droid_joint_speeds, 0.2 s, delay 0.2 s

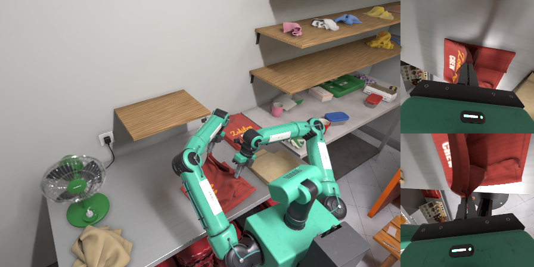R joints 119 26 -84 112 -54 77 -101, 399 31 1055, -8 34 -94, 18 -92 -35, 4. L joints 128 10 -114 71 -58 104 -117, 617 72 1056, -6 30 -95, 18 -94 -30, 2. Torso joints 458. Base. Camera -290 575 1974, 71 -35 -61, -44 -90 1

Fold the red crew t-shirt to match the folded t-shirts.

[-0.16, 0.23, -0.05, 0.19, -0.12, -0.10, -0.12, 0.99, -0.07, -0.20, -0.13, -0.08, 0.03, -0.11, 0.04, 0.98, -0.002, 0.000, 0.000, 0.00]
